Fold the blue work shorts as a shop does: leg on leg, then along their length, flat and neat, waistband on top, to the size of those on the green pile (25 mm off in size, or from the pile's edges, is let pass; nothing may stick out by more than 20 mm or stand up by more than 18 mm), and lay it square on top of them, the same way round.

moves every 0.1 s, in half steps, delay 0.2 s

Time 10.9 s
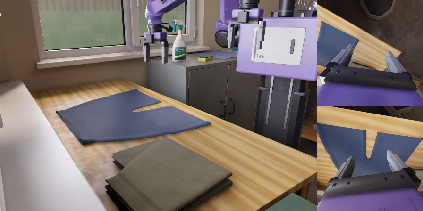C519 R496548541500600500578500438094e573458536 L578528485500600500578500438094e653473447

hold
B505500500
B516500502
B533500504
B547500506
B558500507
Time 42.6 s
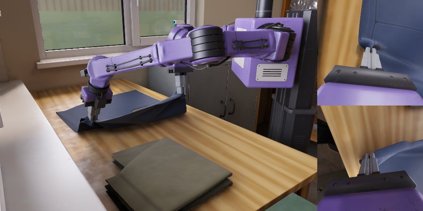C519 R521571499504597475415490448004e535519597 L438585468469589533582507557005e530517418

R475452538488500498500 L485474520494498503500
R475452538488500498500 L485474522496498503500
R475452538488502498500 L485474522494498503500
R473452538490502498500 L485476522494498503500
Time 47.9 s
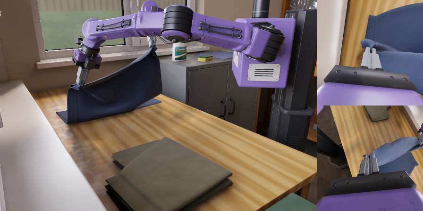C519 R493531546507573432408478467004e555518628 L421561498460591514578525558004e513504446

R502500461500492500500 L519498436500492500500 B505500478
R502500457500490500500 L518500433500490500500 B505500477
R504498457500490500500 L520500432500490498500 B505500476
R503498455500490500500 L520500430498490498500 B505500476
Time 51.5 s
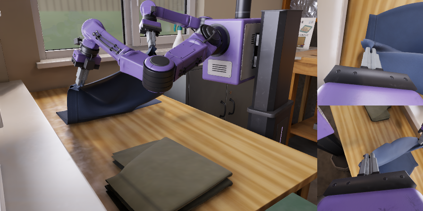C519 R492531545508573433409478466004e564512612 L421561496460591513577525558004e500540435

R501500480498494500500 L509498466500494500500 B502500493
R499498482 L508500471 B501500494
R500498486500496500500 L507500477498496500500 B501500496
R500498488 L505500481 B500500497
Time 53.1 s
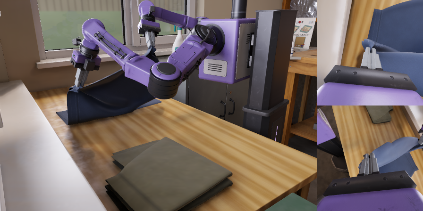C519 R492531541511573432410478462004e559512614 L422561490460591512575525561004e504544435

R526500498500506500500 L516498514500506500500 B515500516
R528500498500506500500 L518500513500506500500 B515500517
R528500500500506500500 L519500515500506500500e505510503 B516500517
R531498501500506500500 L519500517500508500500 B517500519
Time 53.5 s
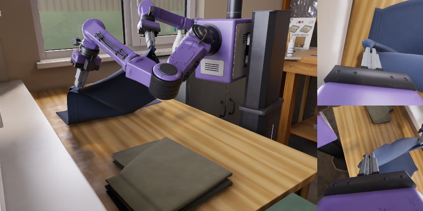C519 R492531540511573433411478461004e552514623 L422561488460591511574525562004e505545435

R533498501500506500500 L519498519500508502500 B518500519
R533500503500508500500 L517500520500508502500 B518500520
R535500503500508500500 L517500522500508500500 B518500520
R535500503500508500500 L519500521500508500500 B518500521
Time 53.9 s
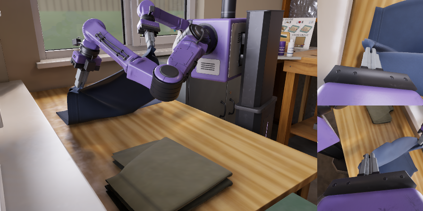C519 R491531540511573433411478460004e545516630 L423561487460591511574525563004e506547436

R535498503500508500500 L520498523500508500500 B518500521
R535500503500508500500 L520498523500508500500 B518500521
R535498505500508500500 L518498526500510500500 B518500521
R535500505500508500500 L516500528500510500500 B518500521
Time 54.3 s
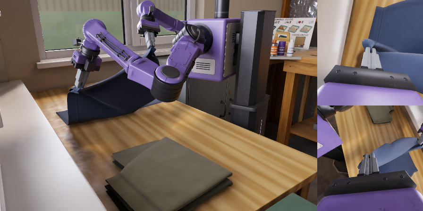C519 R492531540512573433411478460004e536518638 L423561487459591511573525563004e507547436

R533498507500508498500 L516500528500510500500 B518500520
R531500505500510498500 L516500526500508500500 B518500519
R531500505500510500500 L514500526500508500500 B517500519
R529500506500508500500 L514500526500508500500 B516500518
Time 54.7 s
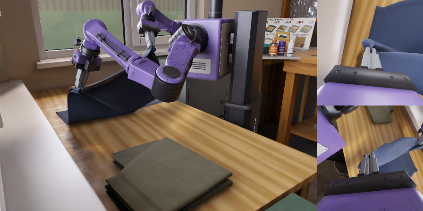C519 R492531540512573433411478460004e527520644 L423561487460591511574525563004e506547436

R529498506500506500500 L514498524500508500500 B515500517
R527498506500506500500 L512498525500508500500 B514500516
R525500506500508500500 L510498525500508500500 B513500515
R523500507500508500500 L508498523500508502500 B512500514
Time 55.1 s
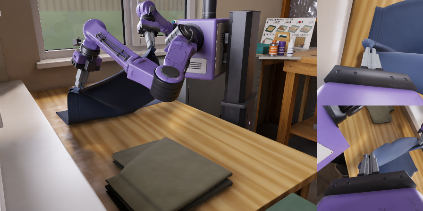C519 R492531541512573433411478460004e521520647 L423561488460591511574525563004e506547436

R521500507500508500500 L507498521500506502500 B511500512
R519498507500506500500 L507500521500506500500 B509500511
R515500506500506500500 L505500521500506500500 B508500509
R513498506 L505500519500506500500 B507500507
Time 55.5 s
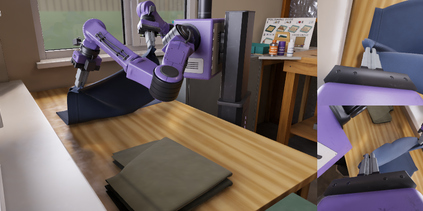C519 R492531541511573433411478461004e515521651 L422561488460591511574525562004e505547436

R511500504500504500500 L502498516 B506500505
R507498507500504500500 L500500514500504500500 B504500504
R505500505 L500498512 B502500503
R503498506500502500500 L500498510
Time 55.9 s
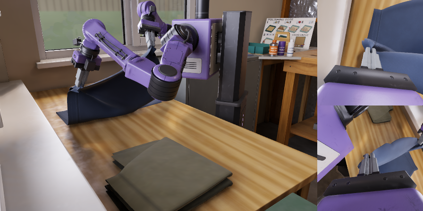C519 R492531542510573433410478462004e511522653 L422561490460591512575525562004e504546436

L499498508500502502500
R501500504500502500500 L497500509
R501500504
hold
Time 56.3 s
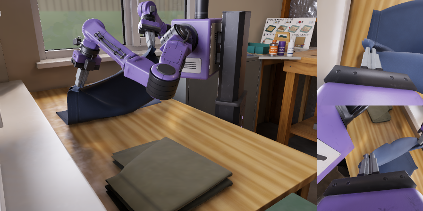C519 R492531542510573432410478463004e511522654 L422561492460591512575525561004e503545436

hold
hold
hold
hold
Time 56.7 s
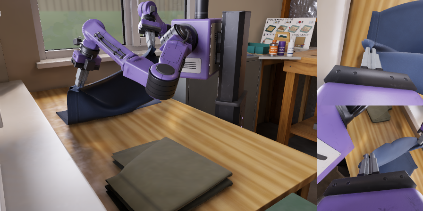C519 R492531543509573432410478463004e511522654 L421561492460591512576525561004e503545436

hold
hold
hold
hold
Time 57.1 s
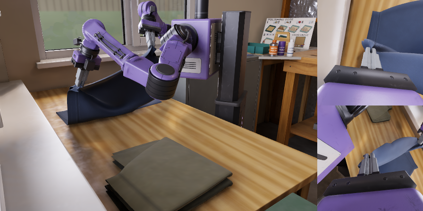C519 R492531543509573432410478463004e511522654 L421561492460591512576525560004e503545436

hold
hold
hold
hold
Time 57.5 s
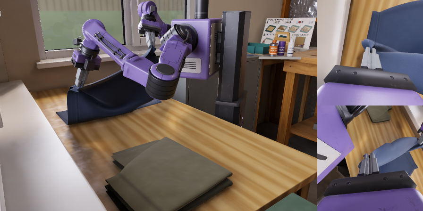C519 R492531543509573432410478463004e511522654 L421561492460591512576525560004e503545436

hold
hold
hold
hold
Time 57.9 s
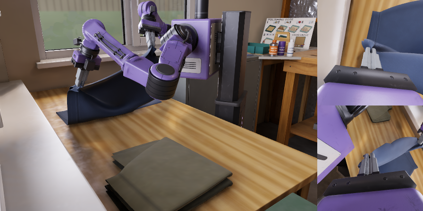C519 R492531543509573432410478463004e511522654 L421561492460591512576525560004e503545436

hold
hold
hold
R497504505498500498500 L499502504495500495500
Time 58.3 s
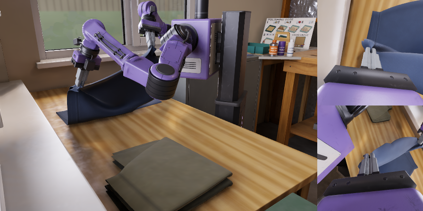C519 R492531543509573432410478463004e511522654 L421561492460591512576525561004e503545436

R494508511495498495500 L497504507488500490500
R489516520493496491500 L496506511479500481500
R484520527492494489500 L492508513474502478500
R482524529492494487500 L490510516472502474500
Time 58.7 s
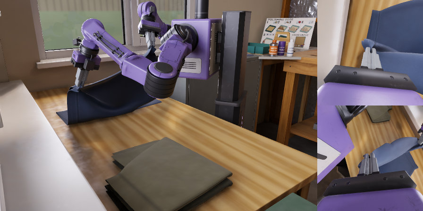C519 R491532544511572431409479463004e512524655 L421562493463593509577525560004e498540436

R482526529490494485500 L490512516472502474500
R482528531490494485500 L490512516472500474500
R480528531490494487500 L491514518472500474500
R479530534492494487500 L489514520474500474500
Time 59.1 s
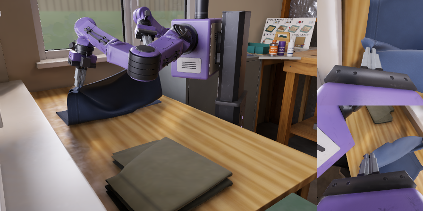C519 R488537549519566428409484461004e515531658 L419564495478597493581522555004e484526439

R479534536492492487500 L487516522476500473500
R479538536492492487500 L485518522476498473500
R477540536490492487500 L485520522476498473500
R475540538490492487500 L485522522476498475500
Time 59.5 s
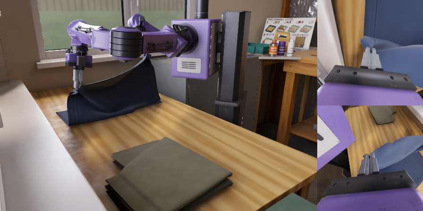C519 R485541554526561425410488459004e517534660 L418566498493597478584518552004e474516445

R475540538492490487500 L484524525478498475500
R477540538492490487500 L484524525478498475500
R477542536492492487500 L485524522478498477500
R477542538494494489500 L485522522481498481500
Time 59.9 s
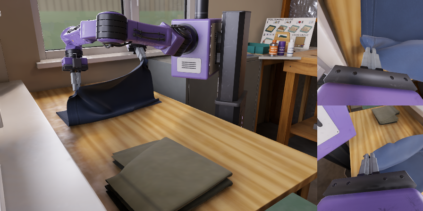C519 R480549561536554424412493454004e519539660 L415571503511592462585511551004e460505462

R477542538495494491500 L485522522483498484500
R477542536497492494500 L485522522486498486500
R477544536497492494500 L485524522486498486500
R477544536497494494500 L485524520486498486500
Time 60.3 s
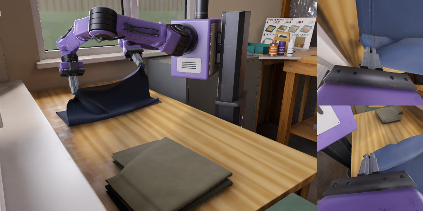C519 R476557568542548423413497450004e519542660 L412575507522585452585507551004e453504475

R479544536497494492500 L487524520486498486500
R479544536497494492500 L487522520488498488500
R479544536497494494500 L489522520488498490500
R477544536 L487522520491498491500
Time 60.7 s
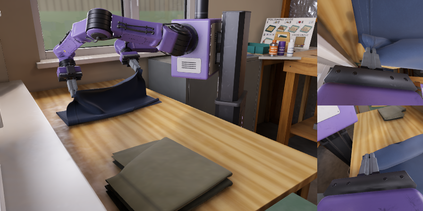C519 R473564574547545424415499447004e519542659 L409579510529579446585504552004e449505485

R479546534 L489524518493500495500
R479546534 L487524518495500497500
R479548534 L489524518496502499500
R477548534 L489524518495500497500
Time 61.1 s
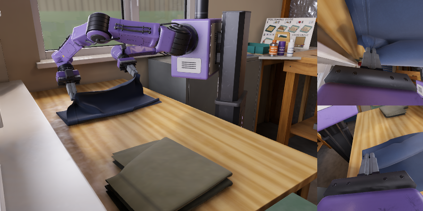C519 R468573581550542424416500445004e517543657 L407583514535573441585503553004e446510497

R479548534 L489526518
R478548532 L487526518498500498500
R480548531 L489526518
R482546527 L491522518
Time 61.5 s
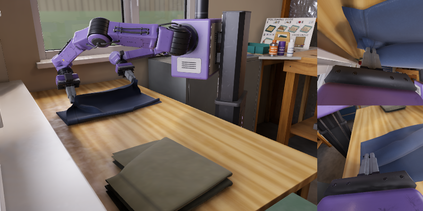C519 R465580586550542424416500445004e516544654 L405587517536571439585503553004e445513503

R484542525 L492520515
R487534520 L492516511
R490526516 L493514509
R495514509
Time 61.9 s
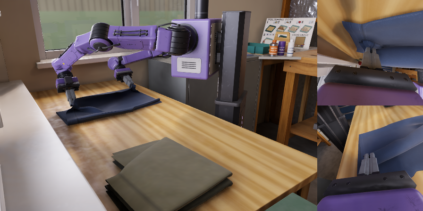C519 R461589591550542424416500445004e513545650 L403592520536571439585503553004e445518508

hold
hold
hold
hold
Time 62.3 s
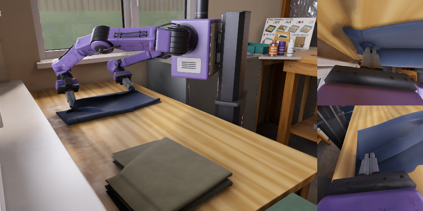C519 R460592593550542424416500445004e512545648 L402593522536571439585503553004e445520511

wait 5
R503500506500500498513 L495500497500500498513
R505502509500500498526 L491500495500500498526
R510502511 L487500494
R512504510500498500513 L487500496500500500513
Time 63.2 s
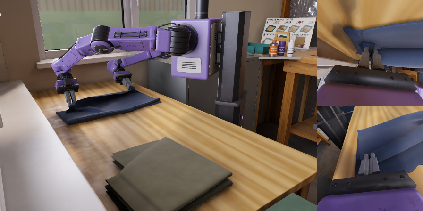C519 R460592594550542424416500445030e512545648 L402593521536570439585502553030e445521511

R512502510 L487502496
R510502511500500500513 L487502496500500500513
R510502511 L487502494
R508502511500500500500 L487500496502500502500
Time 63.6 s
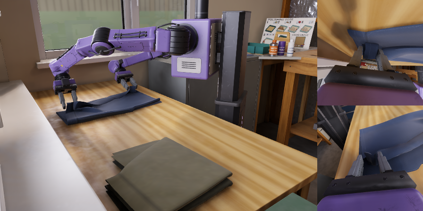C519 R462593596550542424417500445056e514545651 L399594520536570439585502553056e445522514

R500502516505500503500 L487500506505500503500
R493502521509500507500 L484500517511500506500
R484502529516500510500 L480502527514502510500
R478502532518500511500 L478500532518502513500
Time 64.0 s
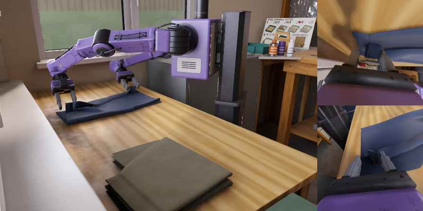C519 R463593598550543425416500445056e515545652 L397594520536572440585502553056e446523514

R475500534520500515500 L477500536520500515500
R475498534522500515500 L477498536522500515500
R477496536523500517500 L475496536522500515500
R477494536522500515500 L475492536522500515500
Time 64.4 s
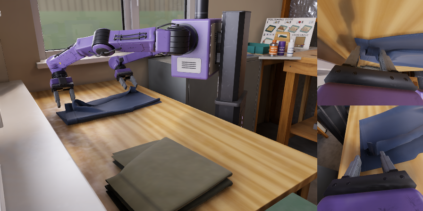C519 R459593604545557431416500445056e514541654 L393594527529582450585503553056e445523513

R477488536523500517500 L477486536525500516500
R475482536525500516500 L479480534525500516500
R477472534525500516500 L480470527525500516500
R480464531524500514500 L484462525524500514500
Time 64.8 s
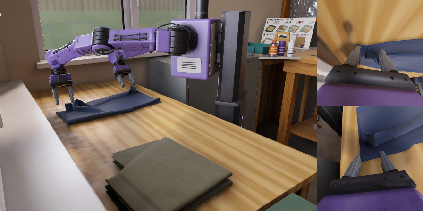C519 R455592610540568439416500445056e514537655 L389592533522589461585503553056e445521511

R484452527524500514500 L485450520522500515500
R487444522522500515500 L491442518520500513500
R490434516522500515500 L494434511518500511500
R493432509520500513500 L495432507516500510500
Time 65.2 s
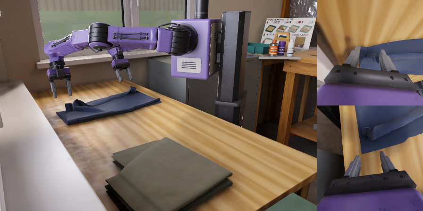C519 R452585615533580450416500445056e515530658 L386585537513596474584503554056e445516503

R497438505518500513500 L498438502511500506500
R498448502514498510500 L498450502507500505500
R500468502509498507500 L500468502
hold
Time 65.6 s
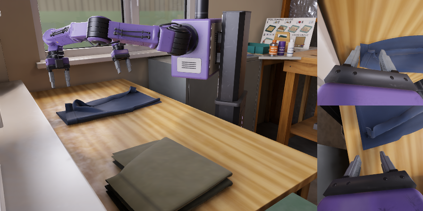C519 R450573617525589462416500445056e517520662 L385573538507598483584503554056e446509495

R500498500
hold
hold
R503502495502508500500 L503502495500508500500
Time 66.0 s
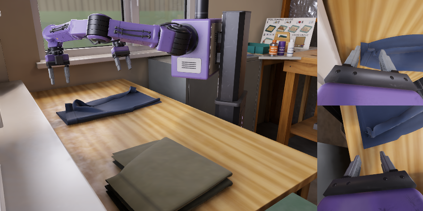C519 R450571617524590463417500445056e517519662 L385571538507598483584503554056e446508495

R507504491506518499500 L505504493498516500503
R510508486510530498500 L508508489498528500500
R513510480512538498503 L508508487496536501500
R515512480512542498500e517520522 L510510484496542499500
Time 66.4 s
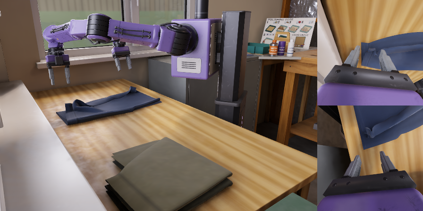C519 R451572616522591464412502452056e518520663 L386572537505598482588504547059e447508493

R515512478512542498500 L510510486494544499500
R515512480514542498500 L512512484494544499500
R515512480514542496500 L510510486494542501500
R515512480514544496500 L510510484496542501503
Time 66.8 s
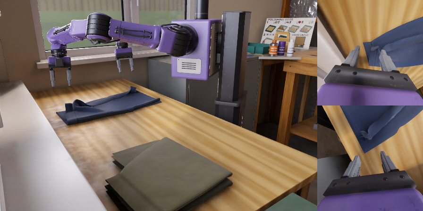C519 R453574613515593466404506473059e521522666 L387574535501598479597505525059e447508490

R515512480514544498503 L510510484496542501500
R515512480514542498500 L510510486494542501500
R515512480514542498500 L510510486494542501500
R515512481514542498500 L510510488494542499500
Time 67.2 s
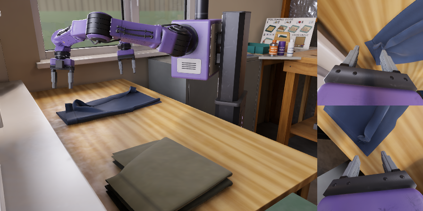C519 R456576609508595471400509500062e523524668 L389575532494597476600505499062e448507486

R515512481514544498503e502514500 L510512486494544499503
R515512481514544498500e500512498 L510510488496544499500e508506471
R517512481512544496500 L510510486496542501500e509506468
R517512481512542498500 L510512486496542501500
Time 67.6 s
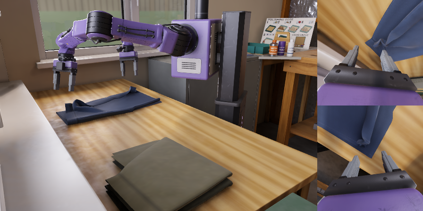C519 R459578605503598479405509531065e524525668 L391577530487596475595505469065e450506480

R515510480514542498500 L508510487494542501500
R515510481514542498500 L510510488494542501500
R517512481514542496503 L510510488494542499503
R517512481514542496500 L510510486494542499500
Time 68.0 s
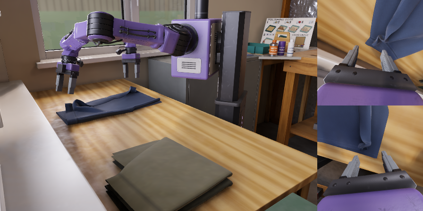C519 R462580602500599487417507555065e522526667 L393579528480595476584504445065e452507475

R517512481514542498500 L508510489494542499500
R515510481512540498500 L508510489496540501500
R516508485510536498500 L509510491496534501500
R512506488508528499500 L509506491498528500500
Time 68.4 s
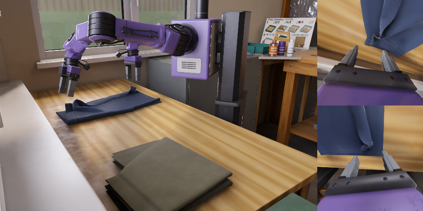C519 R465583598499600495434503575068e520526664 L394581525475594479567501426068e454507470

R511504490508520499500 L505504495498520500500
L502502498498512500500
hold
R500502500
